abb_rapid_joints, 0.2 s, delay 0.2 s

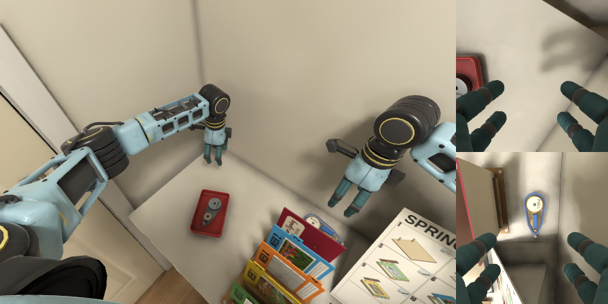R joints 69 38 -67 103 76 -103 80, 465 -139 233, 0 -1 -100, 94 -33 0, 70, tips 19 -43 131, 19 43 131, -19 43 131, -19 -43 131. L joints 60 34 -64 69 64 -88 -142, 565 240 112, 0 0 -100, 99 15 0, 56, tips 18 36 131, 19 -36 131, -19 -36 131, -19 36 131. Torso joints 759. Base. Camera 127 29 676, 61 24 -75, 36 -93 0
T_ROB_R: MoveAbsJ [69.3,37.8,-67.5,103.1,75.7,-102.9,79.9], vmax, fine, tool0;
T_ROB_R: g_MoveTo 70.2;
T_ROB_R: Set_thumb [18.6,-43.0,131.0];
T_ROB_R: Set_index [18.6,43.3,130.9];
T_ROB_R: Set_middle [-18.6,43.0,131.0];
T_ROB_R: Set_ring [-18.6,-42.7,130.9];
T_ROB_L: MoveAbsJ [59.6,33.6,-63.5,68.5,63.8,-88.3,-142.0], vmax, fine, tool0;
T_ROB_L: g_MoveTo 55.6;
T_ROB_L: Set_thumb [18.3,36.3,130.8];
T_ROB_L: Set_index [18.6,-35.6,130.7];
T_ROB_L: Set_middle [-18.6,-35.8,130.8];
T_ROB_L: Set_ring [-18.6,35.8,130.9];
Set_torso [759.0];
Set_base [0.0,0.0,0.0];

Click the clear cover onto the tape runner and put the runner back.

Stop;
